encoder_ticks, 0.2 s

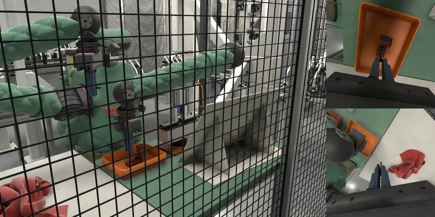R joints 135 65 -98 124 -55 106 16, 512 -313 1130, 0 0 -100, 73 -69 0, 4. L joints 113 10 -97 118 108 -78 14, 495 -185 895, 0 0 -100, 100 0 0, 9. Torso joints 450. Camera 1281 -689 1310, -73 63 -28, 66 75 -2
3585,2787,938,3459,1418,3255,2232,4,3328,2167,946,3388,3277,1165,2210,9,450

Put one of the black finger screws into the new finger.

3585,2786,938,3459,1419,3255,2232,0,3358,2197,976,3393,3321,1136,2190,0,450
